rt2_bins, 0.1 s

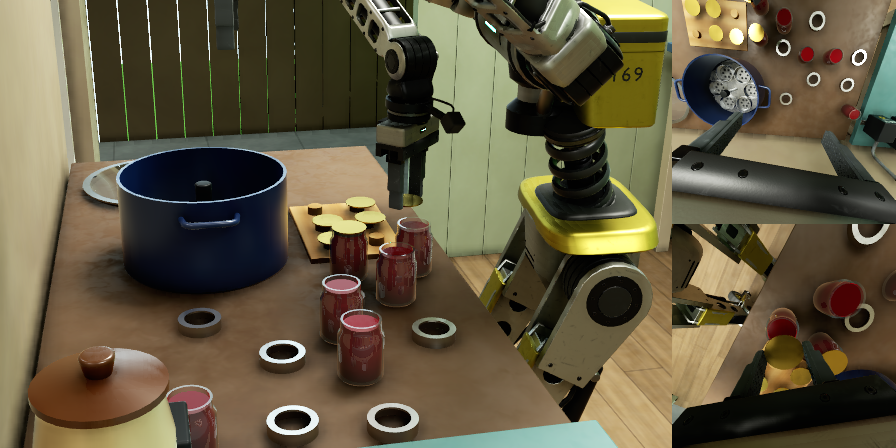R 236 42 123, 0 -1 -100, 59 81 0, 50. L 485 200 405, 0 0 -100, 0 100 0, 110. Base. Camera 413 1402 637, -5 -92 -38, -100 5 0

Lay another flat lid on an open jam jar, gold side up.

0 128 128 128 128 128 128 149 128 128 128 128 128 128 0 128 128 128
